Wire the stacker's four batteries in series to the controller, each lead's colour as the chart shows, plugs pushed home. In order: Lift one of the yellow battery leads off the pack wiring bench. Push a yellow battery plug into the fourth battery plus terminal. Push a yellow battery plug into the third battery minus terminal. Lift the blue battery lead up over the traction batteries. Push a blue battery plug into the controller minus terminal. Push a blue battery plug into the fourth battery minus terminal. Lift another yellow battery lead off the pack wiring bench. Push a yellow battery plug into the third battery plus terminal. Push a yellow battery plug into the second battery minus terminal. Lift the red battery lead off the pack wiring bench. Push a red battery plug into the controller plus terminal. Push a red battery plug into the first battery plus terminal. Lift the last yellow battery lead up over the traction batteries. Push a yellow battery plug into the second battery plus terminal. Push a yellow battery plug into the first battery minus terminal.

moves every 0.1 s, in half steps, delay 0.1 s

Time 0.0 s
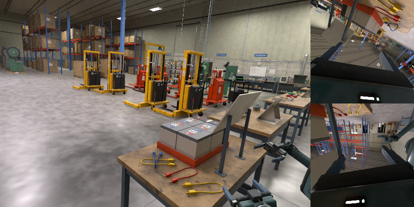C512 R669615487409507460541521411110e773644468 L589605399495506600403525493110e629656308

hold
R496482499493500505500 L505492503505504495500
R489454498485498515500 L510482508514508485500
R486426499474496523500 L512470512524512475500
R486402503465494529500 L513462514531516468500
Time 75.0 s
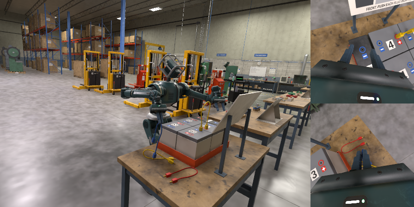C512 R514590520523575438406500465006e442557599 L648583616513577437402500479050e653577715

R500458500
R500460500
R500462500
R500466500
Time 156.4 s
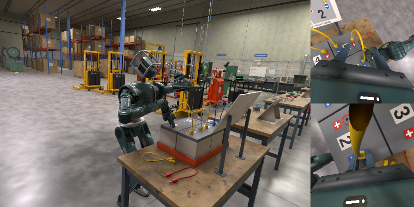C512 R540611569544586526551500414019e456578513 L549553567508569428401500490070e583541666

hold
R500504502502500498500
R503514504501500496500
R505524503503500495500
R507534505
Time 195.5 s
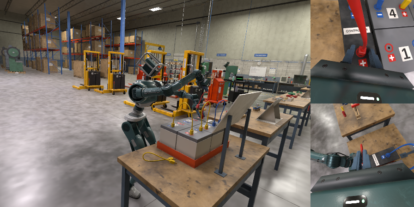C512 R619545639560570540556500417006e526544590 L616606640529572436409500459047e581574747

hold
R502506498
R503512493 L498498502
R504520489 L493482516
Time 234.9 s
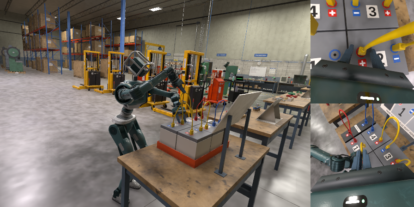C512 R559546588564572527538501407006e470544538 L562607588529577443411500455050e553573693

R500502500
R501506504
R503514506 L496488509
R506520509 L490472522
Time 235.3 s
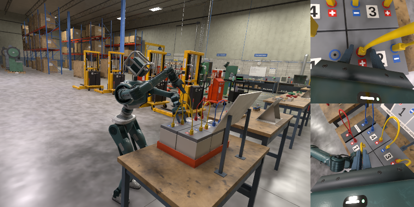C512 R559547589564572527538501407006e470545538 L562607588529577443411500455050e553573693

R506524511 L484454536
R507526513e502502500 L482440544e511464535
R506528511 L501438551502496500500
R508526511 L530444553502492502500
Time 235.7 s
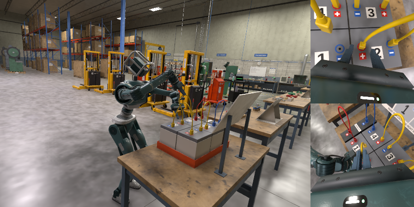C512 R560551591564572527538501407006e471546538 L558598594529577443411500455050e555568699

R508522509 L554454549500490502500
R505516507 L568458546498488500500
R503510504 L564464539500490500500
L553472531500492500500
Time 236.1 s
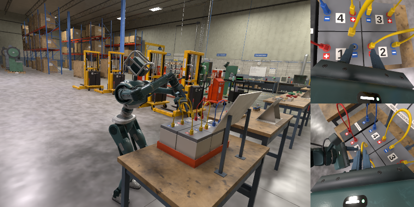C512 R561556593564572527538501407006e471548538 L568587605533577445414500449050e556563708

L534482518
R500500500
L502498502
L500500500
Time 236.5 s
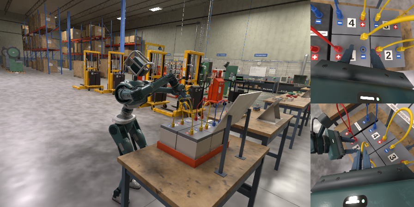C512 R561556593564572527538501407006e472548538 L576583610535577446416500446050e557561712

hold
hold
R500504500 L502504498
R498526498 L505526485498500498500
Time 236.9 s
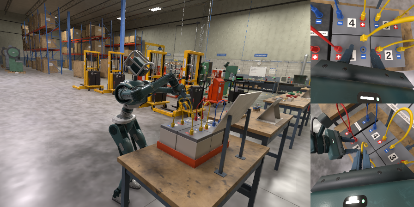C512 R561556593564572527538501407006e472548538 L576583610535577446416500446050e557561712

R496548499 L511548471495500497500
R496554499 L512558467495500495500
R498544498 L513554469495500495500e497526484
R498532498 L511550471493500497500e497524484
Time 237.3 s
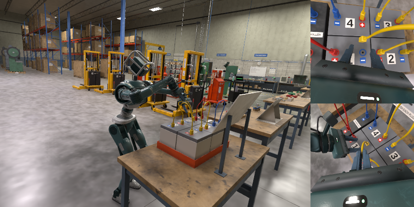C512 R561563593564572526538500407006e470552536 L577589606536575444416500446050e556566709

R498522498 L509544474493500497500e496526489
R500512500 L508540478495500497500e496522491
L507530482e497516493
L504518491498500498500
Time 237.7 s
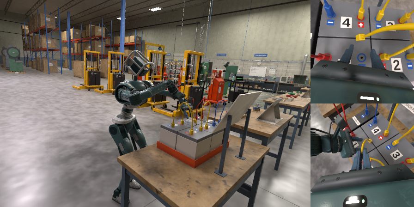C512 R560569592564572527538501407006e468554536 L580600600538572441416500446050e556571706

hold
L500500500500500500500
L500500500
hold
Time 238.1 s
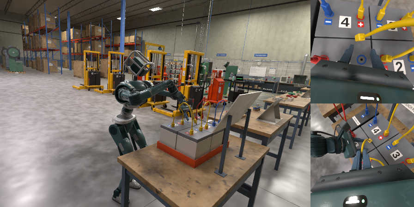C512 R560569592564572527538501407006e468554536 L581603598539570441416500445050e555573705

hold
R502500502
hold
hold
hold
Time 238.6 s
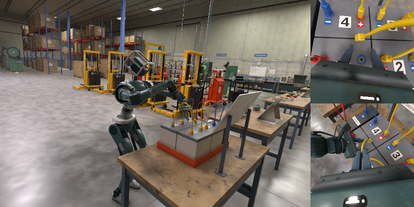C512 R560569593564572527538501407006e469554536 L581603598539571441416500445050e555572705

L519500482495500495492
L538502466488500492500
L540502464486500492500
L533500471489500494500
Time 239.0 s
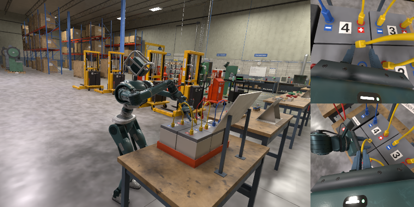C512 R560569593564572527538501407006e469554536 L586603594541566437416500445042e555574703

L519500484
hold
hold
L500500500
L500500500500500500460
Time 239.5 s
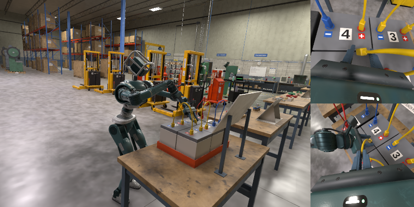C512 R560569593564572527538501407006e469554536 L589603591542563435416500445042e554575700

R504502499 L500500500500500500460
R510502500 L500500500500500500462
R520504500
R529504501
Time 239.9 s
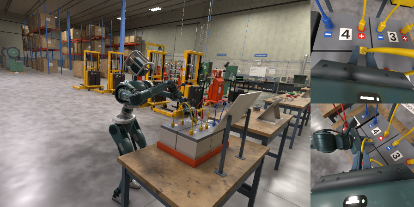C512 R562569593564572527538501407006e469554536 L589603591542563435416500445020e554575701

R535504500 L500504500
R533504500
R522504500 L500506498
hold
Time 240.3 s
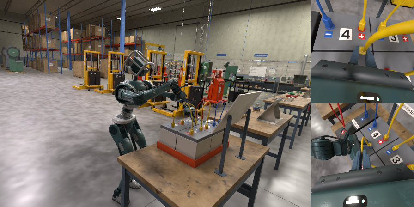C512 R568570593564572527538501407006e474554538 L589603591543563435416500445019e554575701

hold
hold
R505504503 L498498500
R508504509 L496492503504500501500
R508502511 L490488512512500508500
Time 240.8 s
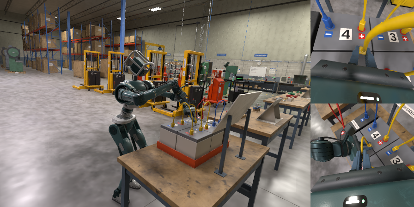C512 R569570593564572527538501407006e475555539 L589603591543563435416500445019e554575701

R507500513 L484486521519500513500
R506502511 L482488526521500512500
R508504511 L480494526521500514500
R508504511e509494506 L480498526523500514500
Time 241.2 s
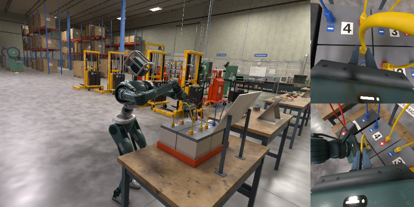C512 R570570596564572527538501407006e477554540 L586601595537573443416500445019e555571700

R508504511e509492506 L482498524521500512500
R508502511 L488502514514500508500
R508502511 L497508505
R508502511 L500514500
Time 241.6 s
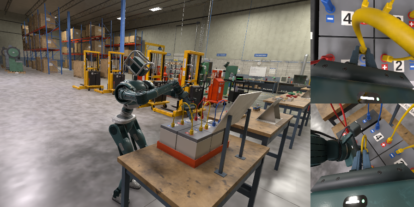C512 R572571598564572527538501407006e479553541 L582601599530584454416500446019e555567698

R508502511 L500512500
L500508500
hold
hold
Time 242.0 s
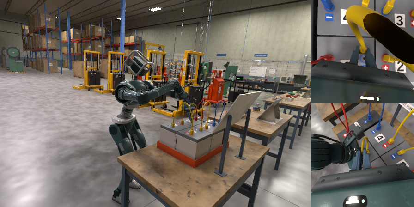C512 R573571600564572527538501407006e481553543 L583603599530583453416500446019e555568698

R502504502 L498498500
R505504505 L496492501
R505504505 L487490505
R505502505 L474492511
R503502506 L470496514e504496520
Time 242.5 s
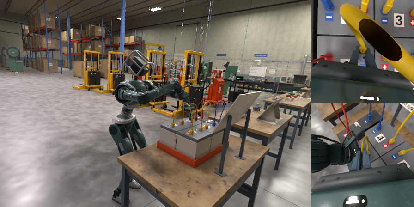C512 R574571601564572527538501407006e481553543 L581602600530584454416500446019e555567699

R503504506 L472500511e503494518
R505504505 L483502505
R505502505 L494504503
R505502505 L500510502
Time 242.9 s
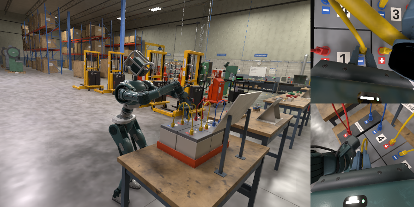C512 R575571602564572527538501407006e482554544 L576602602530583454416500446019e555567701

R505504505 L500516500
hold
L500504500
hold
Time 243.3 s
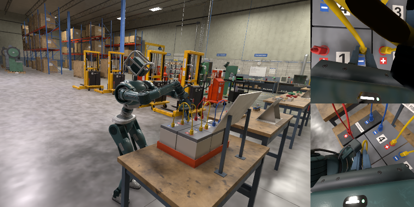C512 R575572603564572527538501407006e483554545 L576604602530583454416500445019e555568702

hold
R500502500498500500540 L502518498
R500502500498500500540 L501532496
R502500500500500500540 L503536493
R502502498500500500540 L505536493
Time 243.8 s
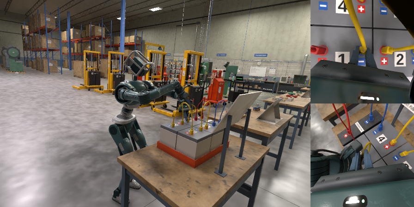C512 R575572603564572526538500407016e484553545 L576606602530583454416500445019e555569702

R499500494500500500540 L505536493
R492496491500500500536 L503526495
R479488488 L500516498
R466480482 L496504503
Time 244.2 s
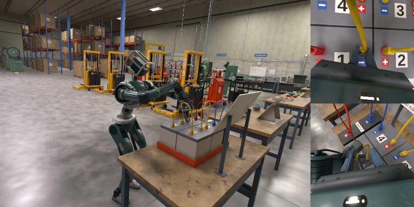C512 R574571603564572526538500407052e483553544 L576607602531583453416500445019e555570702

R455472478 L496498503
R454470480 L496494503
R468480490
hold
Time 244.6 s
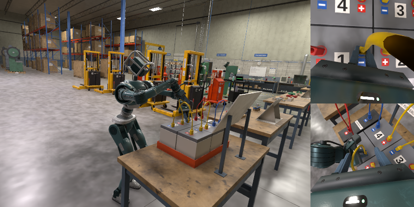C512 R565566599564572526538500407070e476552540 L576607602531583453416500445019e555570702

hold
hold
hold
hold
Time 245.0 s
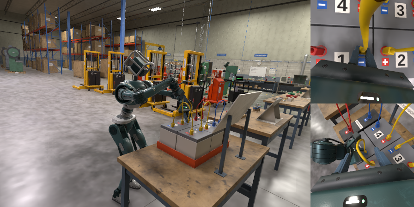C512 R564565598564572526538500407070e475551539 L576607602530583453416500445019e555570702

hold
R498498502
hold
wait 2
R475488497e480492490 L496496503502500502526
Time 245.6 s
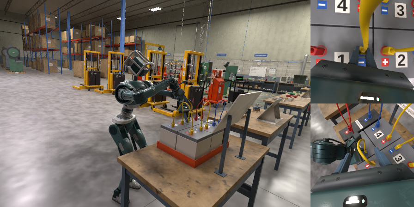C512 R564565598564572526538500407070e475551539 L576607602530583453416500445019e555570702

R451472489500498502500e462482483
R433456478500500500500e449480479
R425446471500504500500e443484478 L498496502
R422440466 L494476511
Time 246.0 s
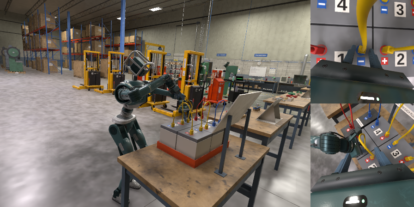C512 R553558595564572526538500407070e468548536 L575607602530584454416500446044e555570702

R422440466500502500500 L483456528
R433448470 L466444547e507472546
R451462477500498502500 L455448563e506472562
R473480487500496502500 L451452574e503478571
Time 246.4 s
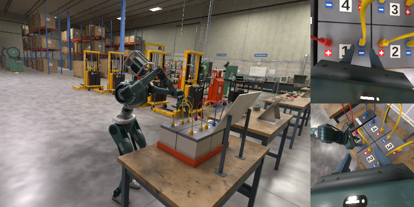C512 R538546588565572525536500407070e456546532 L570597610530583454416500446045e556566707

L450458579e501478569
R500498500e502502502 L458462569500500502500
L471466552
L485478529
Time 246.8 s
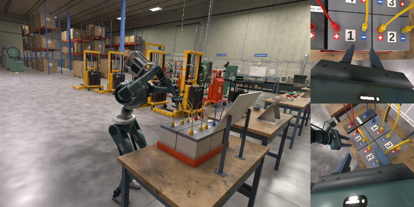C512 R536545587564572526538500407070e453546532 L561590624530583454416500446045e556561721

L494494509
hold
hold
R500500500
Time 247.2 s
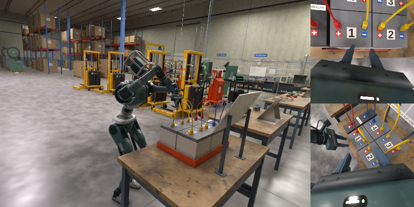C512 R536545587564572526538500407070e453545532 L559587627530584454416500446045e556560724

hold
hold
R502500498
hold
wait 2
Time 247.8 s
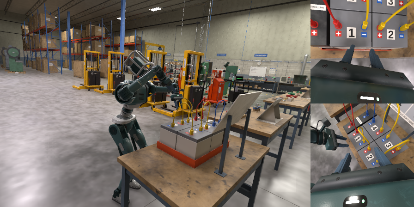C512 R536545587564572526538500407070e453545532 L559587627530584454416500446045e556559724

hold
hold
hold
hold
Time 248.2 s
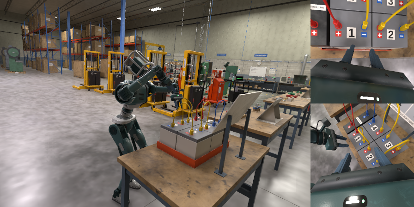C512 R536545587564572526538500407070e453545532 L559587627530584454416500446045e556559724

hold
hold
hold
hold
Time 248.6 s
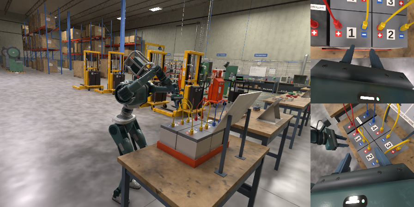C512 R536545587564572526538500407070e453545532 L559587627530584454416500446045e556559724

done
